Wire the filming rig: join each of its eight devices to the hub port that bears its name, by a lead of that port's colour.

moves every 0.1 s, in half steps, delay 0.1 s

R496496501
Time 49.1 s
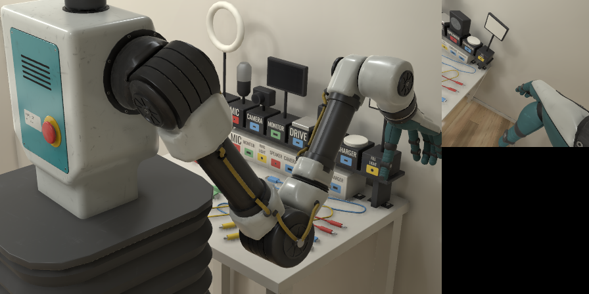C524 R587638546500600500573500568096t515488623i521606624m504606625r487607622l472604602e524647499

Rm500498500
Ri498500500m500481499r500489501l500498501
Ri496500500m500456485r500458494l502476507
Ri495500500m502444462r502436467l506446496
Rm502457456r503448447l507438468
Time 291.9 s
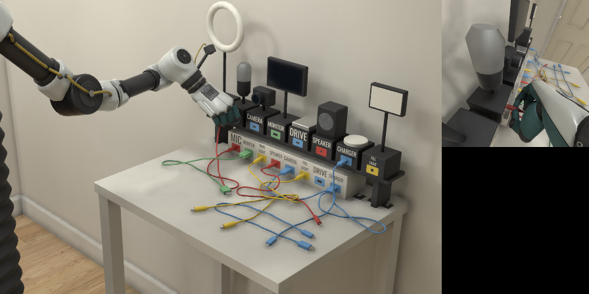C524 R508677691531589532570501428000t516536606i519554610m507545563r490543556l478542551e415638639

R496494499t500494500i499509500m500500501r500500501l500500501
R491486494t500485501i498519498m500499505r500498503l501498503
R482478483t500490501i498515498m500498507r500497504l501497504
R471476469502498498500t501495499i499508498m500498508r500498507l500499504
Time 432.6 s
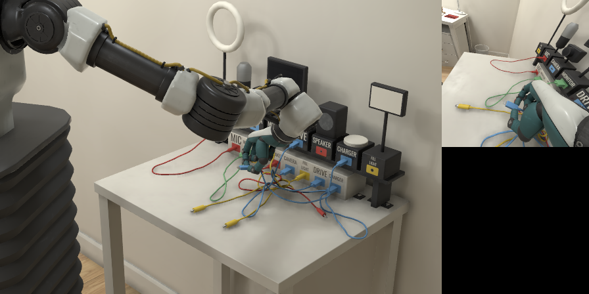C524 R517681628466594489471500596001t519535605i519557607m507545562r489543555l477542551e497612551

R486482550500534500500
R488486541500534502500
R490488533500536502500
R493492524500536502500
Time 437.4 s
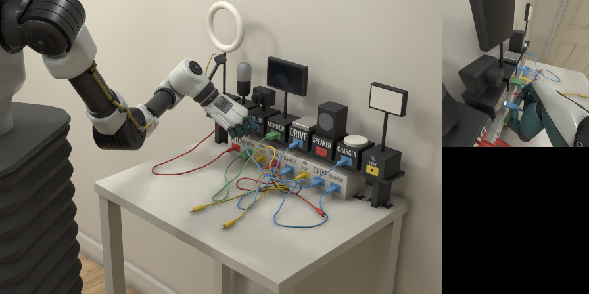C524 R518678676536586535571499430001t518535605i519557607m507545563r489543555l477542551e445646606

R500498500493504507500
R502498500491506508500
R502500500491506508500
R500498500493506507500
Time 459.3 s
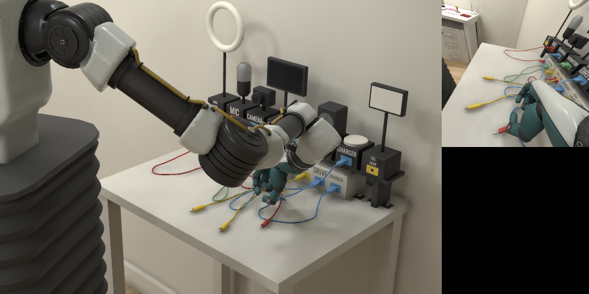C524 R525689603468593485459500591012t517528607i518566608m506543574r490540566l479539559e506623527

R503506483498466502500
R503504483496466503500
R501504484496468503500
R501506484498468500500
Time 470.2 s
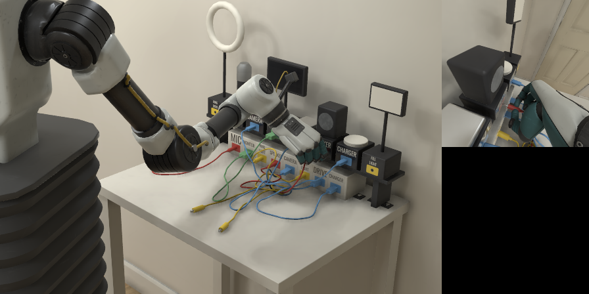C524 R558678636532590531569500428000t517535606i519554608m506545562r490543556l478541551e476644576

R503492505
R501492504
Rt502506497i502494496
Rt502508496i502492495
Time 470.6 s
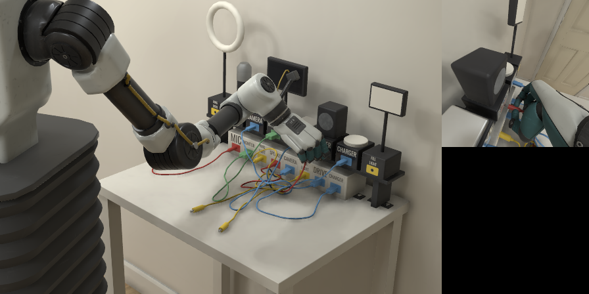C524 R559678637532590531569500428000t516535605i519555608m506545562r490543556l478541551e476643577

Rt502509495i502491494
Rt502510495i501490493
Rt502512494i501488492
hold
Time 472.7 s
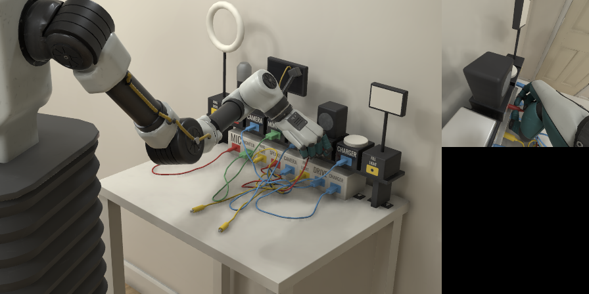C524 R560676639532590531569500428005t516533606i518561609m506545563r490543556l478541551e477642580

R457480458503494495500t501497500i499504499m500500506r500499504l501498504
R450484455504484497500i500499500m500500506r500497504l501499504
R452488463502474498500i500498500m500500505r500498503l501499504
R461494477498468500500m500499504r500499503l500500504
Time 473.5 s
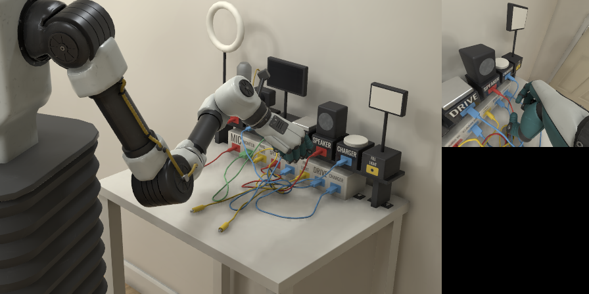C524 R544672629520589540589500455011t517528607i517566608m506543574r490539565l478539559e473652555

R475498497498462500500r500501501
R473498497498462500500
R473498497498464500500
R473500497498464500500
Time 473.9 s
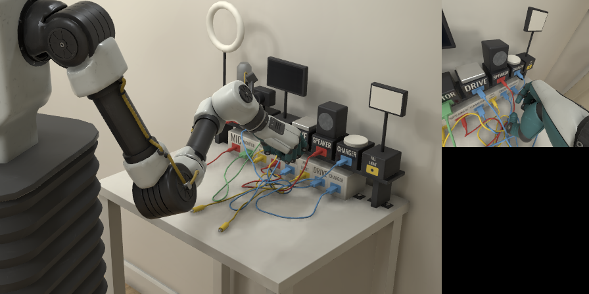C524 R539673629509590542598499482011t517528607i517566608m506543574r490540566l478539559e474652544

R475498497498462500500
R475498497496462501500
R475498499496464501500
R475498499498464498500
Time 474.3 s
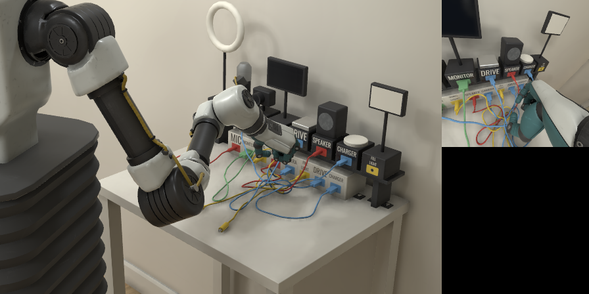C524 R533673628497591541600500509011t517528607i517566608m506543574r490540566l478539559e478649534

R475500499498462498500
R473500499498462500500
R473498499498462500500
R475498499498462498500
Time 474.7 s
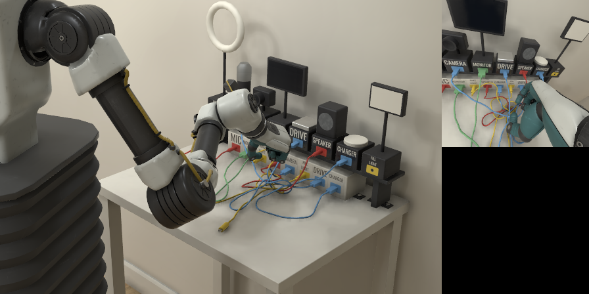C524 R527674628486592537593500536011t517528607i517566608m506543574r490540566l478539559e483645526

R475500499498464498500
R475502497498464498500
R474504495498462500500
R472506493500462500500
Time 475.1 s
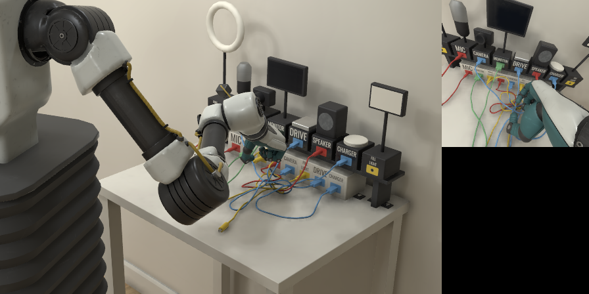C524 R522674627478593530580499560011t517528607i517566608m506543574r490540566l478539559e489638520

R474508493500464500500
R472510493500462500500
R474508493500462500500
R474508491500462500500
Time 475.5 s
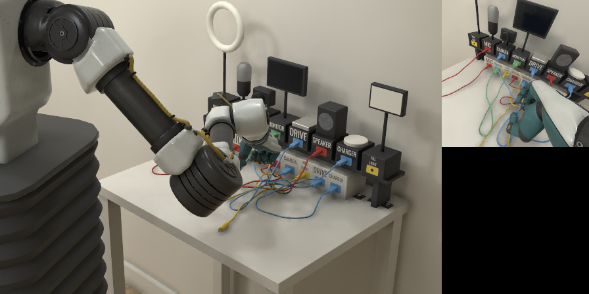C524 R516677625471593523560499580011t517528607i517566608m506543574r490540566l478539559e495631516

R472508493500464498500
R472510493500464498500
R472510493500462500500
R474510491498462500500
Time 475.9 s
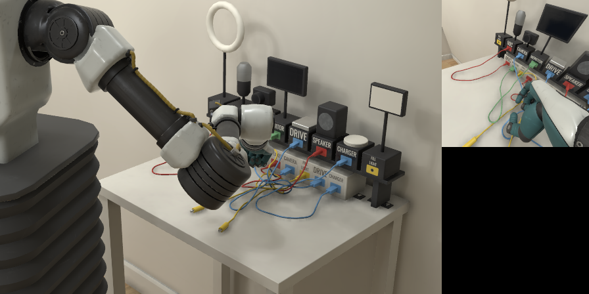C524 R511679622467593514537499593011t517528607i517566608m506543574r490540566l478539559e498627515

R474510491498462500500
R472508493500462500500
R472508493500462498500
R472510493500464498500
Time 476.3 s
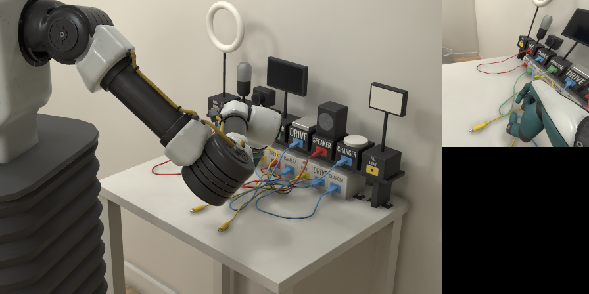C524 R505682620464593504509499600011t517528607i517566608m506543574r490540566l478539559e500627517

R472510492500462500500
R472510492500462500500
R472510493500462500500
R474514493498464500500
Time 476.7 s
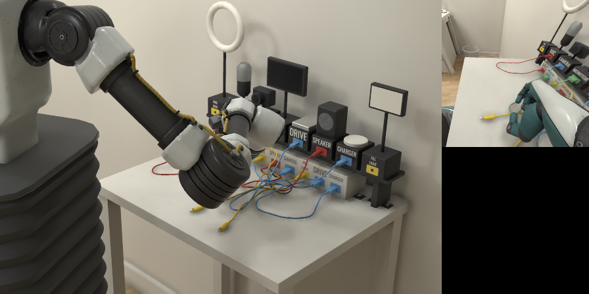C524 R499685618465593494482499598011t517528607i517566608m506543574r490540566l478539559e498630521

R478516492498466502500
R480518494498468502500
R482518493498468502500
R482518493497468505500
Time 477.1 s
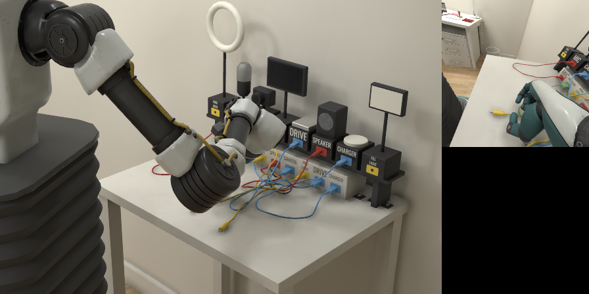C524 R495689616466593485458500591011t517528607i517566608m506543574r490540566l478539559e494637528

R482518493497470505500
R485514497498476502500
R489510496498482500500
R493504497
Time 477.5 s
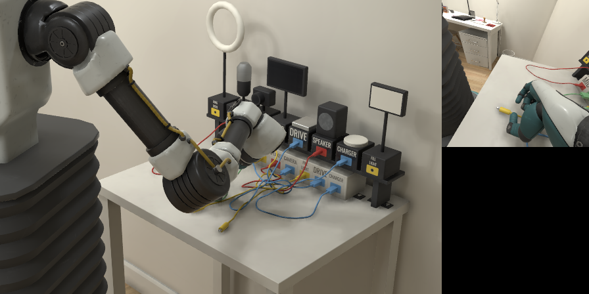C524 R492693614468592477441500580011t517528607i517566608m506543574r490540566l478539559e490642536

hold
R498498500500500500500
hold
R498500500
R491510494
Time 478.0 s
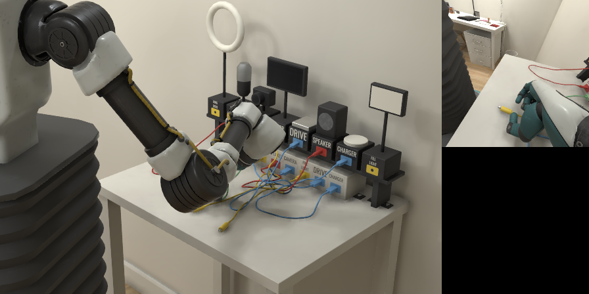C524 R492693614468592475439500579011t517528607i517566608m506543574r490540566l478539559e489643538

R483522487
R483528489
R491526494
R496522499
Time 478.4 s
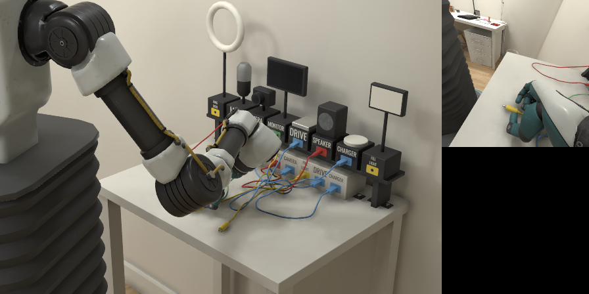C524 R489698612468591475439500579011t517528607i517566608m506543574r490540566l478539559e486645536

R498518500
R498510500
R498504500
hold
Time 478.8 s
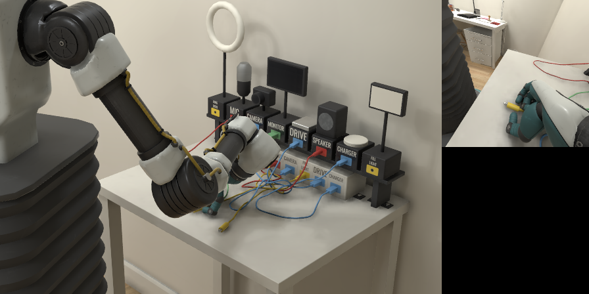C524 R489701612468592475439500579011t518528606i517566608m506543574r490540566l478539559e485646538

hold
Rt500505500i501495500
hold
hold
Ri500495500
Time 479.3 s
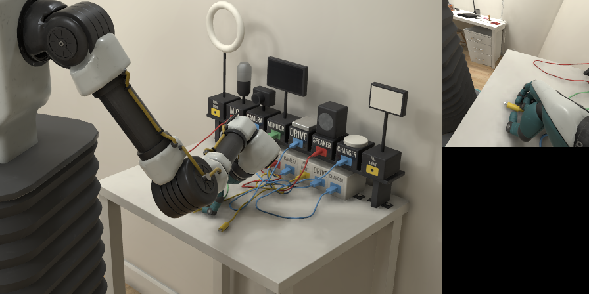C524 R489701612468592476438500579007t518531606i518563607m506543574r490540566l478539559e484646538

hold
Rt499498501i500496501
Rt499496501i500496501
Ri500496501
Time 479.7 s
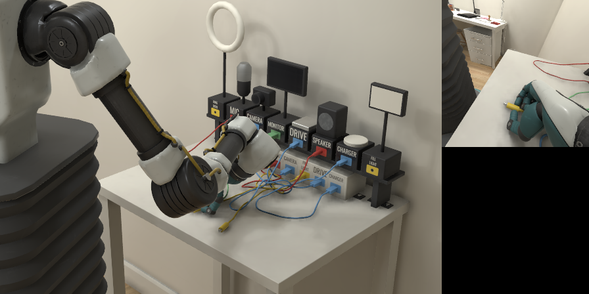C524 R489701612468592476439500579003t518533606i518558607m506543574r490540566l478539559e484646538

R500504498498500500500i500495500
R499504496t499499500i500499500
Rt500505499i501496498m500500499r500500499l501500499
Rt500510496i502492495m500500497r500500497l501500497
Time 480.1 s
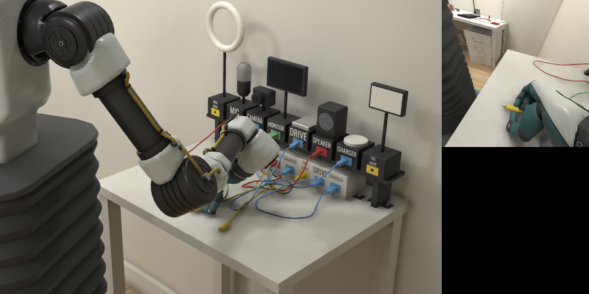C524 R489701612468592475438500579004t518530606i519555608m507543574r490540566l478539559e484646538

Rt501514494i503489493
Rt500512495m500500497r500500497
R498496500t500512494i502487493m500500497r500500497l501500498
R498486500m500500497l501501498
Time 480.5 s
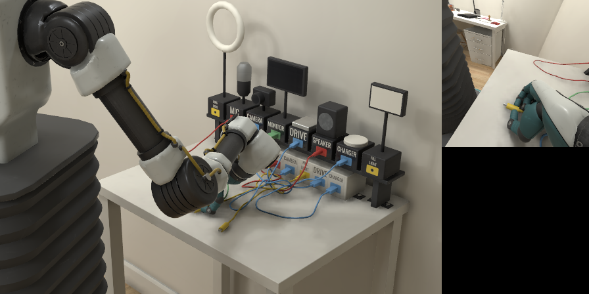C524 R489702612468592475438500579000t519534605i519555607m507543571r490540563l479539556e484646538

R498474502500506500500t500510495i502488494m500500497r500500497l500501498
R503468504500512500500t500506497i501492496m500500497r500500497l500500498
R505468503500518500500t500504497i500493496m500500497l500500498
R503468505500520500500m500500497r500501497l500501498
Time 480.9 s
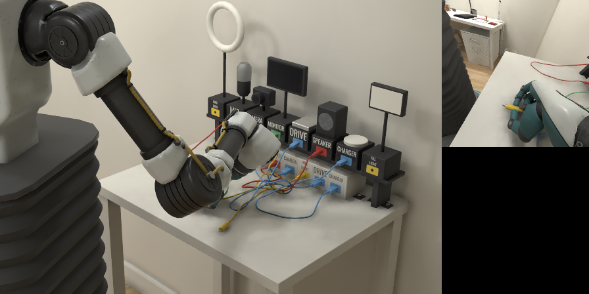C524 R490698612467591476442500581000t518534606i520555608m507544567r490540560l479540554e487644535

R508470509500524500500m500500497l500501498
R513474512500528500500m500501498
R517478513500532500500
R521480514500534500500m500501499r499501499l500501499
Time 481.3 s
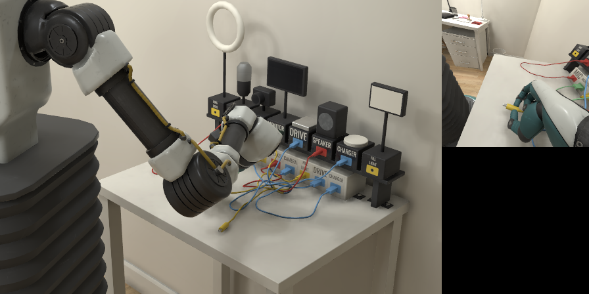C524 R492692614464591482457500590000t518534606i519555608m507544564r490541557l479541552e491640529

R521480514502536500500
R522482516502536500500
R521482514500536500500r500502499
R522482516500536498500
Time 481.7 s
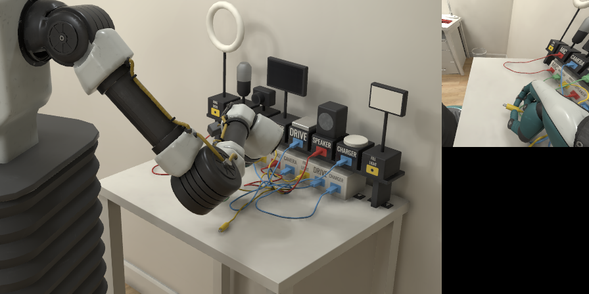C524 R496688618460591493482500598001t518534606i519555608m507545563r490541556l478542551e495635523

R522482516500536498500
R520482516500536498500
R522482516500536500500
R519482514500534500500
